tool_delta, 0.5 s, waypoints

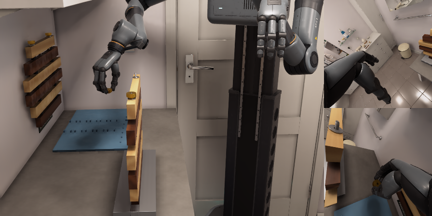R -201 357 1245, -1 100 0, -67 0 -74, 20, tips 17 27 123, 25 64 124, 6 64 124, -13 41 60. L 263 162 918, 0 100 0, 23 0 97, 96, tips 17 13 122, 29 -106 123, 6 -107 125, -18 -107 121. Camera 627, -1 33 94, 100 2 0

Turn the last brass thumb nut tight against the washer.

R595500419500501467485t501504499i500497499m500498499r500500500 L500500500
